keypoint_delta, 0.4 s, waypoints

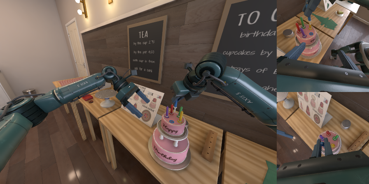R 177 207 385, -12 81 57, 98 -1 21, 11. L 23 226 353, 73 64 -26, -34 0 -94, 110. Base. Camera 572, 0 40 92, 100 0 0

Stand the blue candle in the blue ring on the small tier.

R496546499510500503489501499 L501500500500501500500501500 B500500500
